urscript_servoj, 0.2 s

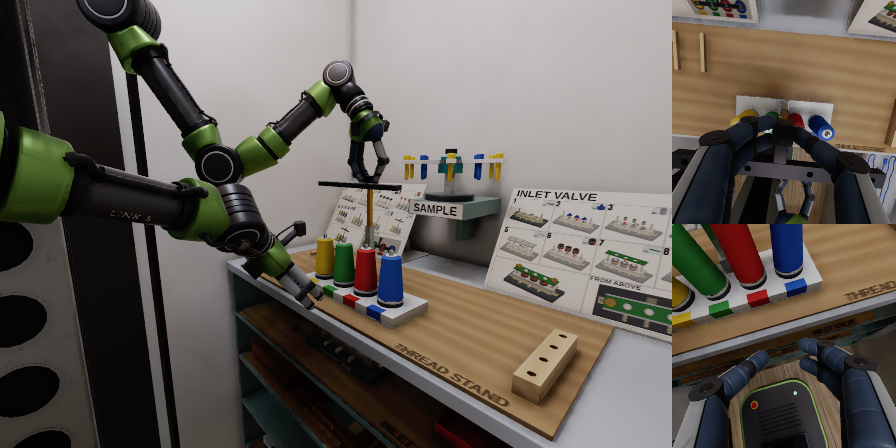R joints -16 -52 124 48 -29 70, 277 -161 88, 62 -9 -78, -19 -98 -4, 32, tips 0 -25 146, 12 24 147, -12 24 146. L joints -34 24 107 27 -99 132, 509 -104 303, 17 3 -98, 0 -100 -3, 16, tips 0 16 145, 12 -17 146, -12 -17 146. Torso joints 757. Base. Camera -43 -630 327, 63 75 -18, 76 -64 -1
servoj([-0.2846, -0.9009, 2.1678, 0.8442, -0.5115, 1.2136]) # right
rq_move(190) # right
set_thumb([0.000, -0.025, 0.146]) # right
set_index([0.012, 0.024, 0.147]) # right
set_middle([-0.012, 0.024, 0.146]) # right
servoj([-0.5877, 0.4103, 1.8724, 0.4653, -1.7334, 2.3001]) # left
rq_move(223) # left
set_thumb([0.000, 0.016, 0.145]) # left
set_index([0.012, -0.017, 0.146]) # left
set_middle([-0.012, -0.017, 0.146]) # left
set_torso([0.757])
set_base([0.000, 0.000, 0.0000])

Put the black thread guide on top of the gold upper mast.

servoj([-0.2853, -0.9009, 2.1675, 0.8443, -0.5104, 1.2134]) # right
servoj([-0.5899, 0.3948, 1.8679, 0.4519, -1.7085, 2.3021]) # left
rq_move(253) # left
set_thumb([0.000, -0.007, 0.134]) # left
set_index([0.012, 0.005, 0.136]) # left
set_middle([-0.012, 0.005, 0.136]) # left
set_base([0.000, 0.000, 0.0002])
